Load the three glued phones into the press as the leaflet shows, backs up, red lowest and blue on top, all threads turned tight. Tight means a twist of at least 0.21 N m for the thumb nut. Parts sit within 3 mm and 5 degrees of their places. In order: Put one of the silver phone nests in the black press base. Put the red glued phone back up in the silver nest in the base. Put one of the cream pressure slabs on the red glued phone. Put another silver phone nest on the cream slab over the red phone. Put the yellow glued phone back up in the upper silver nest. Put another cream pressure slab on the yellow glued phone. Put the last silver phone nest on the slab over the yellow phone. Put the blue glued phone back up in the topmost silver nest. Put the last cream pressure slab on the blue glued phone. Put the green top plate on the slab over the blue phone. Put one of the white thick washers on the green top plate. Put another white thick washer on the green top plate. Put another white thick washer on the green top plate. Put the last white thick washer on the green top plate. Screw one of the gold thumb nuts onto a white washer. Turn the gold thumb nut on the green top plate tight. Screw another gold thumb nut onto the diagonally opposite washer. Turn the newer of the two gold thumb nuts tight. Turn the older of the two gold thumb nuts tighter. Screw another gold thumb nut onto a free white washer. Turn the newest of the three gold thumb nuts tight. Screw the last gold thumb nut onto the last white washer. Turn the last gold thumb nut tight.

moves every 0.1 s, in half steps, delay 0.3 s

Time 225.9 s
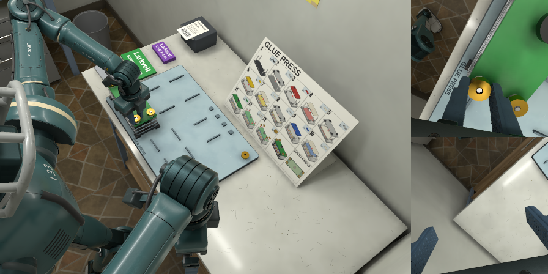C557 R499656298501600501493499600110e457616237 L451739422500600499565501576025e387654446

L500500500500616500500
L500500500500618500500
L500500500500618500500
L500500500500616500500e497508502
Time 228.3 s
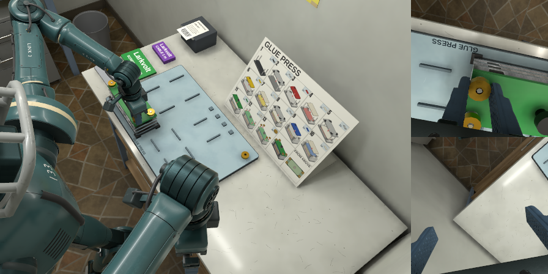C557 R499656298501600501493499600110e457616237 L451739422499600499456500590025e386655446

hold
hold
hold
L500500500499500498510
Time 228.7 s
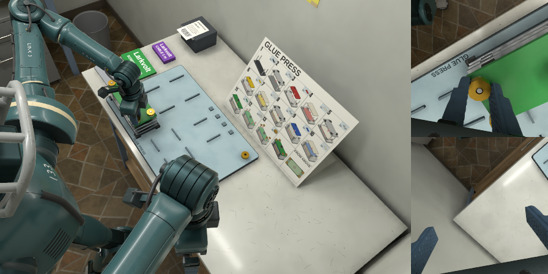C557 R499656298501600501493499600110e457616237 L451739422499600500518500598025e387655446

hold
L500500500500500500500
hold
L500500500500474500500
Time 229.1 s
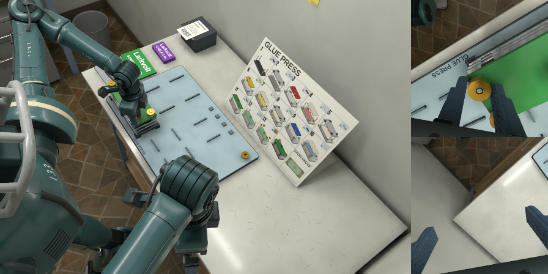C557 R499656298501600501493499600110e457616237 L451739422500600499518501598034e386655446

L500500500500426500500
L500500500500396500500e498506501
L500500500500386500500
L500500500500384500500
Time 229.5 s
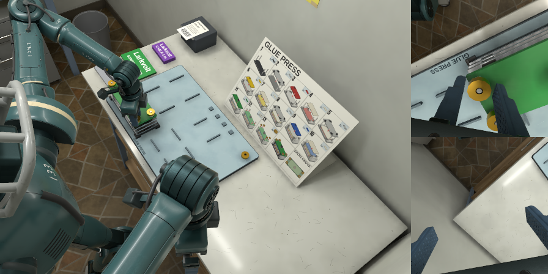C557 R499656298501600501493499600110e457616237 L451739422500600499502501600035e386655446

L500500500498384501500
L500500500498384501500
L500500500500384500500
L500500500500382500500
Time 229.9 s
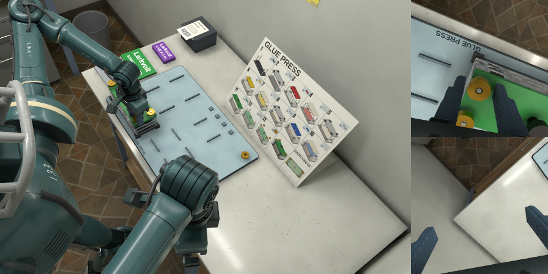C557 R499656298501600501493499600110e457616237 L451739422500600500425500566035e386655446

L500500500500384500500e500504500
L500500500500384500500
L500500500500384500500
L500500500500382500500
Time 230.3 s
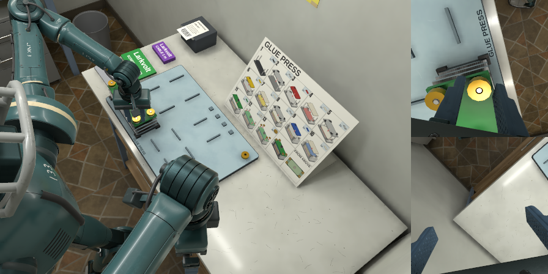C557 R499656298501600501493499600110e457616237 L451739422500600499401500484035e386655446

L500500500500384500500
L500500500500384500500
L500500500498384501500
L500500500498384501500e498506501
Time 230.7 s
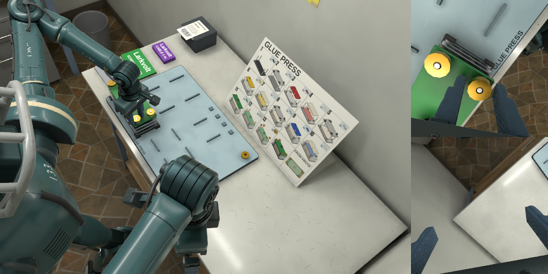C557 R499656298501600501493499600110e457616237 L451739422500600500450500413035e386655446

L500500500500384500500
L500500500501384502500
L500500500501384502500
L500500500500382500500
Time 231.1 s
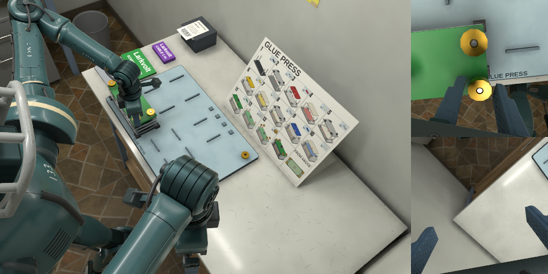C557 R499656298501600501493499600110e457616237 L451739422500600499535499406035e386655446

L500500500500384500500
L500500500500382500500
L500500500500384500500e498504501
L500500500500384500500
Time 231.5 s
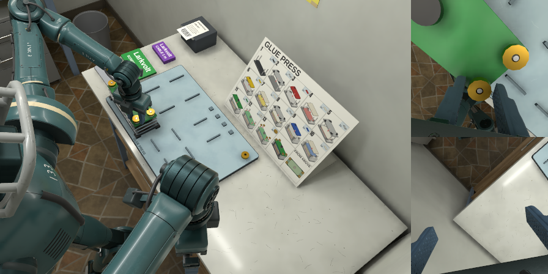C557 R499656298501600501493499600110e457616237 L451739422500600499595500468035e387654446

L500500500500382500500
L500500500498412501500
L500500500500458500500
L500500500500488500493
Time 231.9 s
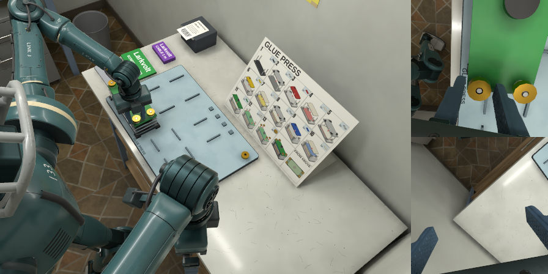C557 R499655298501600501493499600110e457616237 L451739422500600500585500553035e386654446

hold
L500500500500500500493
hold
hold
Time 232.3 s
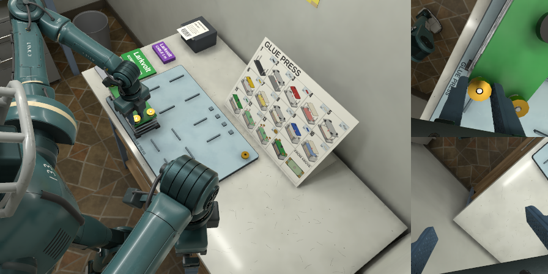C557 R499656298501600501493499600110e457616237 L451739422500600499565501576028e387654446

hold
L500500500500528500493
L500500500500574500504
L500500500500606500500
L500500500500614500500
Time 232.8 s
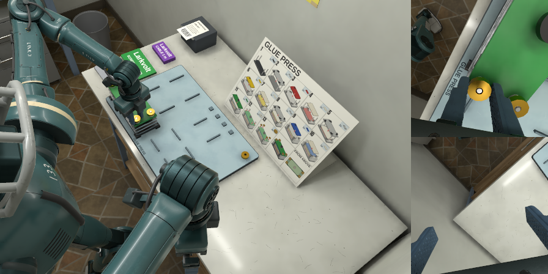C557 R499656298501600501493499600110e457616237 L451739422500600499567501574027e387654446

L500500500500616500500
L500500500500618500500
L500500500500618500500e497508502
L500500500499618498500
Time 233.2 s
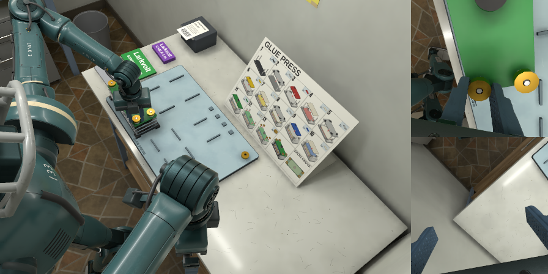C557 R499656298501600501493499600110e457616237 L451739422499600499600501506027e387654446

L500500500499618498500
L500500500500616500500
L500500500500616500500
L498500501499616498500
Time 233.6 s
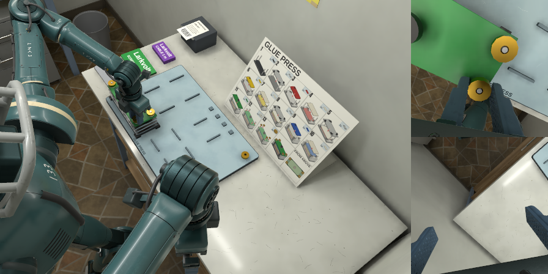C557 R499656298501600501493499600110e457616237 L451740422499600499558500419027e387655446

L498500501499616498500
L498500501500616500500
L498500501500616500500
L498500501500616500500
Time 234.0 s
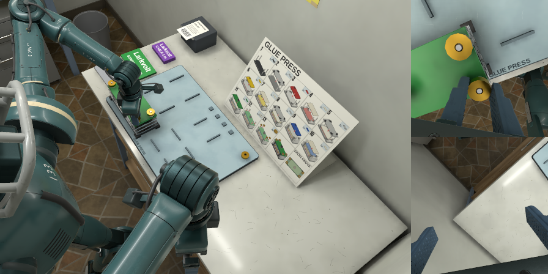C557 R499656298501600501493499600110e457616237 L451740422500600499485499401027e387655446

L498500501500616500500e494506502
L498500501500616500500
L498500501502618499500
L498500501502616499500
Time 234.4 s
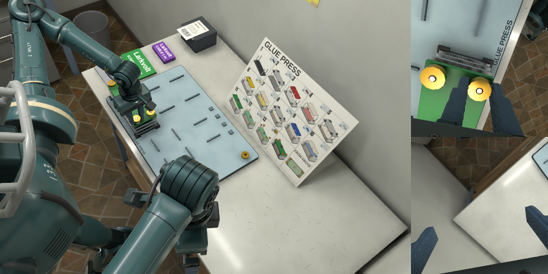C557 R499656298501600501493499600110e457616237 L451740421500600499414499449027e387654446

L501500502500616500500
L501500502500616500500
L501500502500616500500
L500500500500618500500
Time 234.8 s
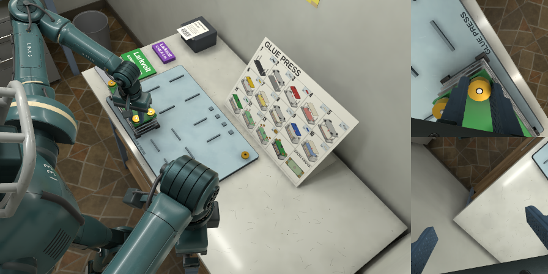C557 R499656298501600501493499600110e457616237 L451740421500600499406500534027e386655446

L500500500502618499500
L500500500501618497500
L500500500500592500500e498506501
L500500500500542500500
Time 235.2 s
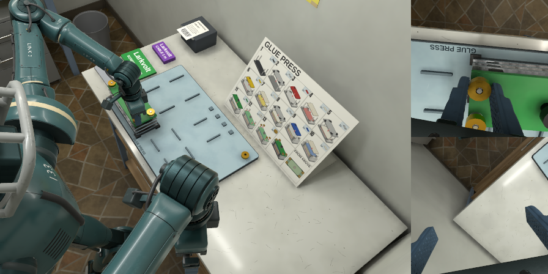C557 R499656298501600501493499600110e457616237 L451740422500600500477500597026e387655446

L500500500500510500500
hold
hold
L500500500500500500510
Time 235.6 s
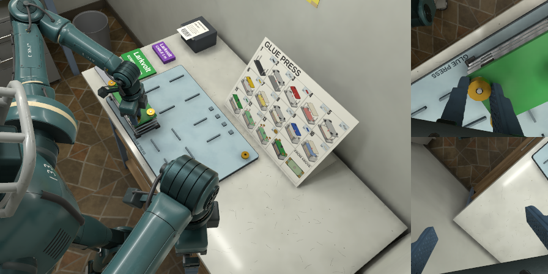C557 R499656298501600501493499600110e457616237 L451740422500600500519500598026e386656446

L500500500500500500508
hold
hold
L500500500500474500500
L500500500500426500500
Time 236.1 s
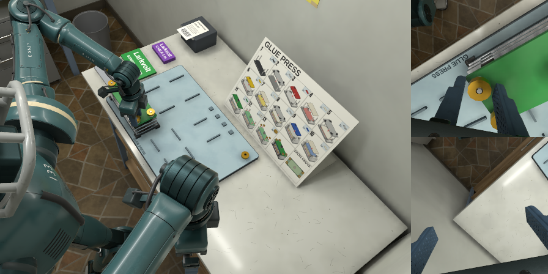C557 R499656298501600501493499600110e457616237 L451740422500600499519501598034e386656446

L500500500500394500500
L500500500500386500500
L500500500500384500500
L500500500500382500500
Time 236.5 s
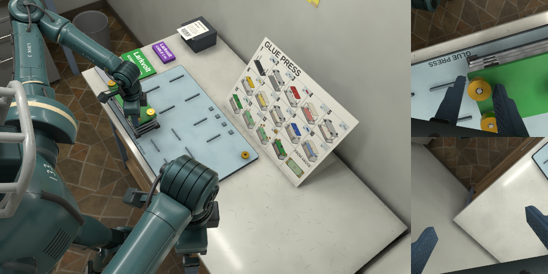C557 R499656298501600501493499600110e457616237 L451740422500600500483500598034e386655446

L500500500498382501500e498504501
L500500500498384501500
L500500500500384500500
L500500500500382500500
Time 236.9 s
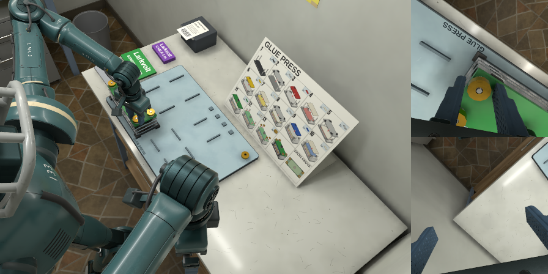C557 R499656298501600501493499600110e457616237 L451740422500600500413500549034e387655446

L500500500500384500500
L500500500500382500500
L500500500500384500500e498504501
L500500500500382500500
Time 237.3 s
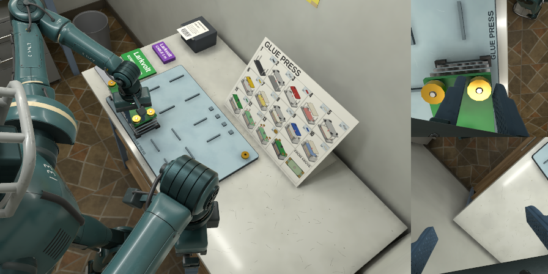C557 R499656298501600501493499600110e457616237 L451740422500600499407499463034e386655446

L500500500500384500500
L500500500500384500500
L500500500500382500500
L500500500500382500500
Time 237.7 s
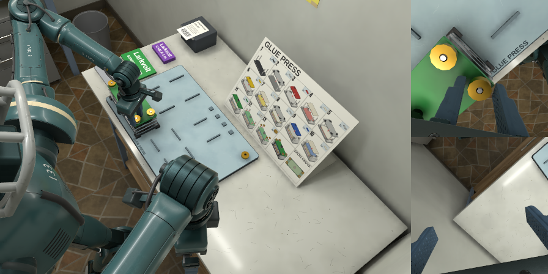C557 R499655298501600501493499600110e457616237 L451740422500600499469499405034e386655446

L500500500500382500500
L500500500498384501500e498506501
L500500500498384501500
L500500500500384500500
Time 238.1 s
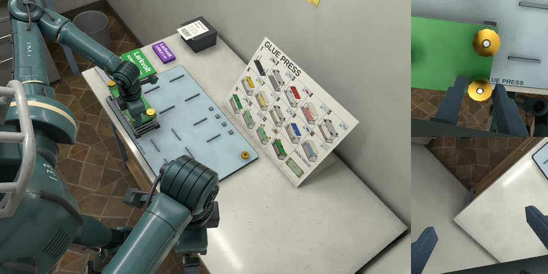C557 R499656298501600501493499600110e457616237 L451740422500600500555500416034e387654446

L500500500501382502500
L500500500500384500500
L500500500500382500500
L500500500498382501500
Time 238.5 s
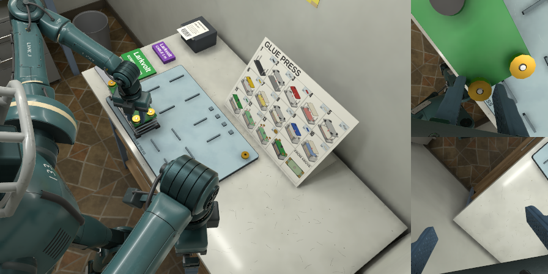C557 R499656298501600501493499600110e457616237 L451740422500600499599500489034e386654446

L500500500498408501500
L500500500500456500500
hold
hold
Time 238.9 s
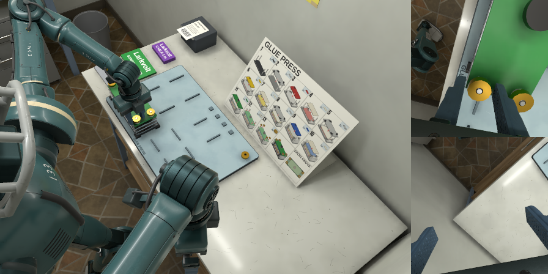C557 R499656298501600501493499600110e457616237 L451740422500600499573501569034e387654446

L500500500500502500493
hold
L500500500500500500493
L500500500500500500493
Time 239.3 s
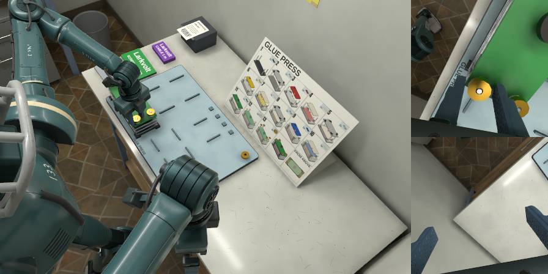C557 R499656298501600501493499600110e457616237 L451740422500600499565501576034e387654446

hold
L500500500500500500493
L500500500500506500504
L500500500500542500500
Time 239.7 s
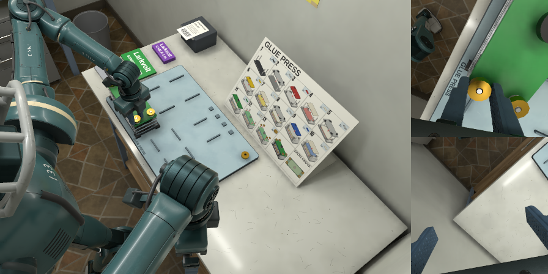C557 R499656298501600501493499600110e457616237 L451740422500600499565501576027e387654446

L500500500500582500500e498508501
L500500500500602500500
L500500500500602500500
L500500500500604500500
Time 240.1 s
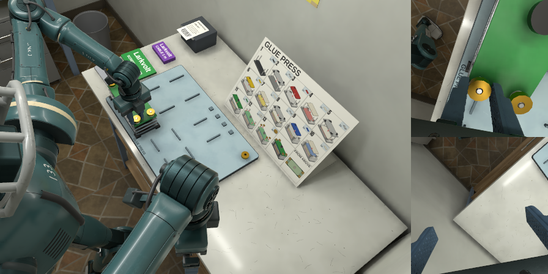C557 R499656298501600501493499600110e457616237 L451740422500600499581501559027e387654446

L500500500500604500500
L500500500500604500500
L500500500500600500500
L500500500500582500500
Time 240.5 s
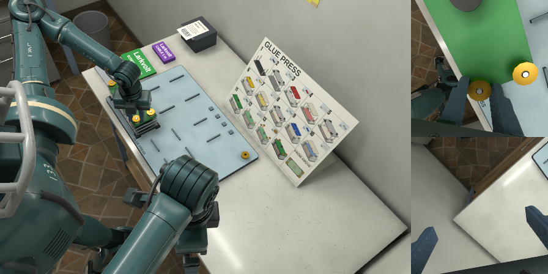C557 R499656298501600501493499600110e457616237 L451740422500600499599500485027e387655446

L500500500499558498500
L500500500499550498500
L500500500500548500500
L500500500500548500500
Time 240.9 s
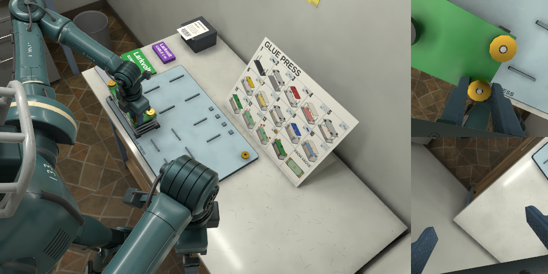C557 R499656298501600501493499600110e457616237 L451740422499600499569500427027e387655446

L500500500500548500500
L498500501500546500500
L498500501500548500500e496506501
L498500501500546500500
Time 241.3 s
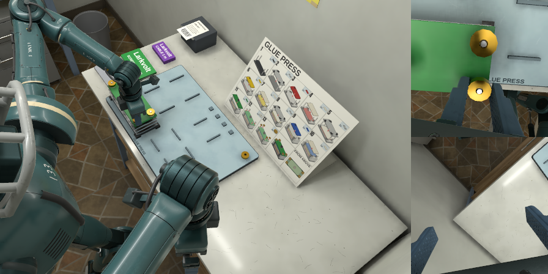C557 R499656298501600501493499600110e457616237 L451740422499600499534500406027e387654446

L498500501500548500500
L498500501500548500500
L498500501500548500500
L498500501500548500500
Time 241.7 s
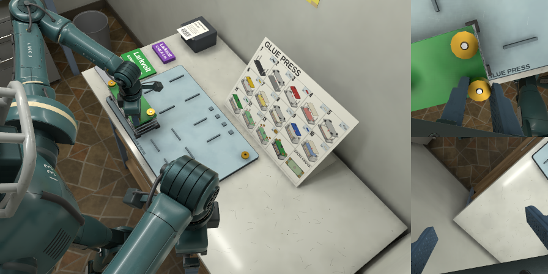C557 R499656298501600501493499600110e457616237 L451740422500600500503500400027e387655446

L498500501500546500500
L498500501500548500500
L498500501500548500500
L498500501500548500500
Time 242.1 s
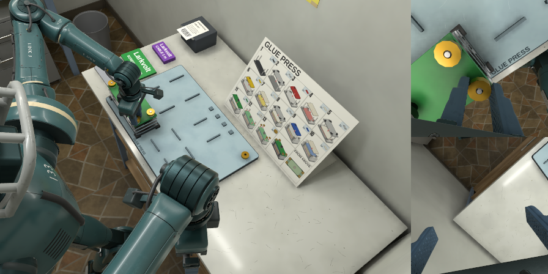C557 R499656298501600501493499600110e457616237 L451740422500600500463499407027e387655446

L498500501500548500500
L498500501500548500500
L498500501500548500500
L498500501500548500500
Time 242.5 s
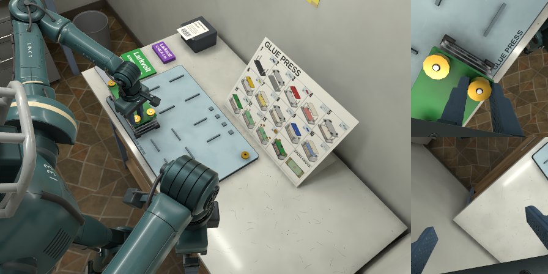C557 R499656298501600501493499600110e457616237 L451740421500600500436499424027e387655446

L498500501500548500500
L498500501500548500500
L498500501500548500500
L499500503500546500500
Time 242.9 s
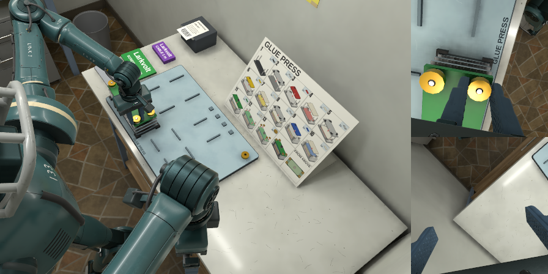C557 R499656298501600501493499600110e457616237 L451740421500600500413499451027e387655446

L499500503500548500500
L499500503500548500500
L499500503500546500500
L499500503500536500500
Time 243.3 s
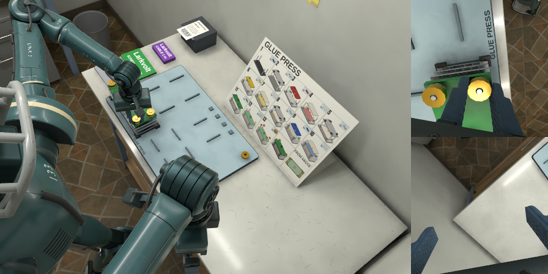C557 R499656298501600501493499600110e457616237 L451740421500600499401500485027e387655446

L499500503500522500500
L501500502500516500500
L501500502502516499500
L499500503502518499500
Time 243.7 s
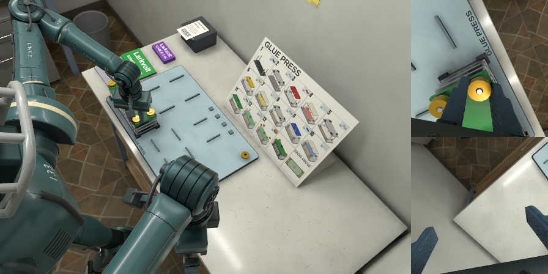C557 R499656298501600501493499600110e457616237 L451740421499600499401500515027e387655446

L499500503500520500500
L501500502500528500500e497506502
L501500502500538500500
L501500502500534500500
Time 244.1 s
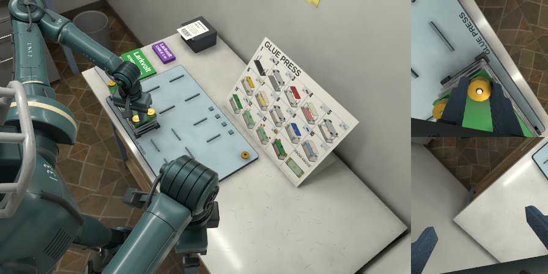C557 R499656298501600501493499600110e457616237 L451740421500600499404500527027e387655446

L501500502500524500500
L501500502502518499500
L501500502502516499500
L501500502500516500500
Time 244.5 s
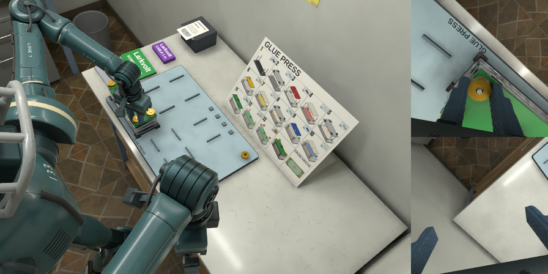C557 R499656298501600501493499600110e457616237 L451740421499600499413500549027e387656446

L501500502500520500500
L501500502500530500500
L501500502500542500500
L501500502499548498500
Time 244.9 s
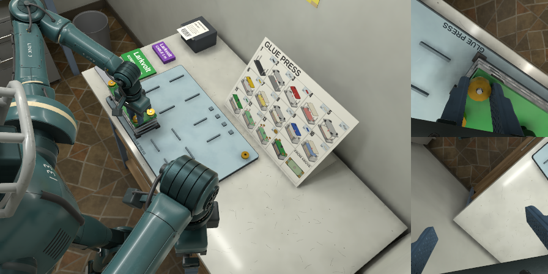C557 R499656298501600501493499600110e457616237 L451740421499600499420500559027e387656446

L501500502499550498500
L501498502502548499500
L501498502502546499500
L500498500500536500500
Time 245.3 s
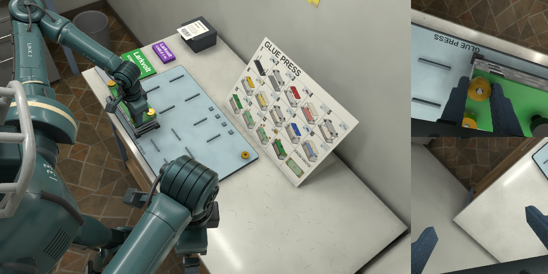C557 R499656298501600501493499600110e457616237 L451740422500600499441501581027e387655446

L500498500500524500500
L500498500500518500500
L500498500500518500500
L500498500500518500500
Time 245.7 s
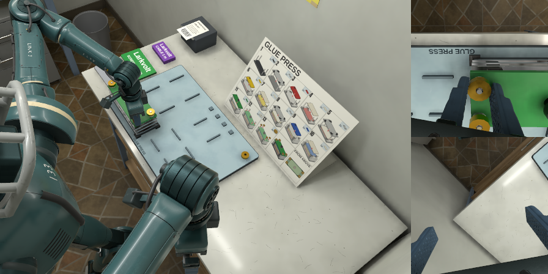C557 R499656298501600501493499600110e457616237 L451740422500600499467500594027e387655446

L500498500500518500500
L500498500500516500500
L500498500500516500500
L500498500500518500500
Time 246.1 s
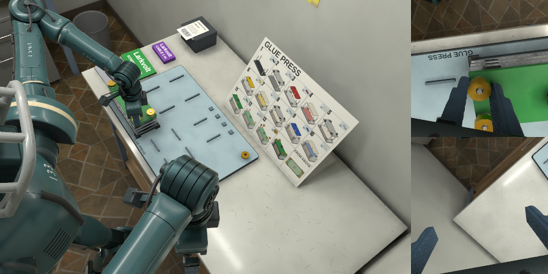C557 R499656298501600501493499600110e457616237 L451740422499600499479501598027e387655446

L500498500500518500500
L500498500500516500500
L500498500500518500500
L500498500500532500500
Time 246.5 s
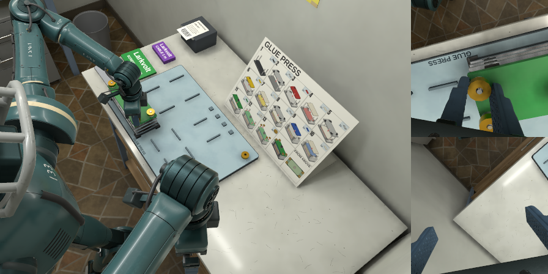C557 R499656298501600501493499600110e457616237 L451740422499600499491501600027e387655446

L500498500499540498500
L500500500500528500500
hold
L500500500500502500500
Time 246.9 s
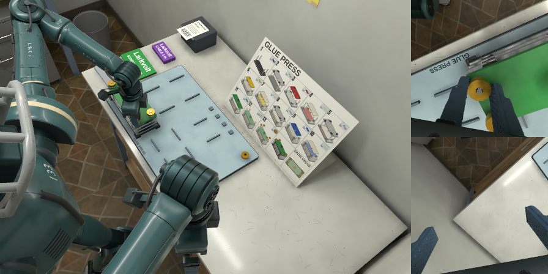C557 R499656298501600501493499600110e457616237 L451740422499600499510501599027e387655446

hold
hold
L500500500500500500510
L500500500500500500508
hold
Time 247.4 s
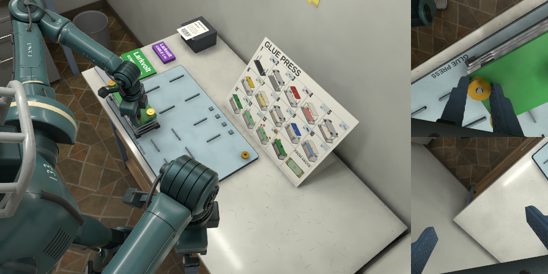C557 R499656298501600501493499600110e457616237 L451740422500600499518501598027e387655446

hold
L500500500500494500500
L500500500500456500500
L500500500500418500500e496504501
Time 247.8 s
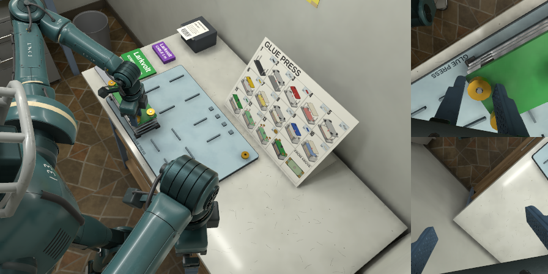C557 R499656298501600501493499600110e457616237 L451740422500600499518501598035e387655446

L498500501500400500500
L500500500500396500500
L500500500500396500500
L500500500500396500500
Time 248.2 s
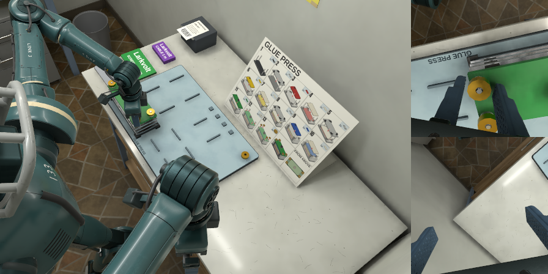C557 R499656298501600501493499600110e457616237 L451740422500600499477500597035e386655446

L500500500500398500500
L500500500500396500500
L500500500500396500500e498504501
L500500500500396500500
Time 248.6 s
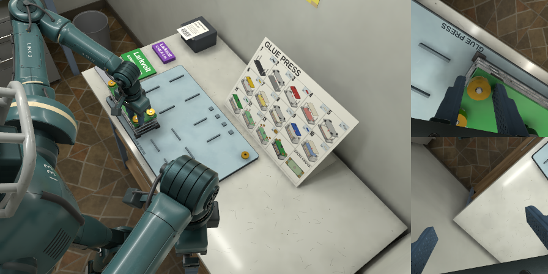C557 R499656298501600501493499600110e457616237 L451740422500600500415500553035e386655446

L500500500500398500500
L500500500500396500500
L500500500500394500500
L500500500500396500500
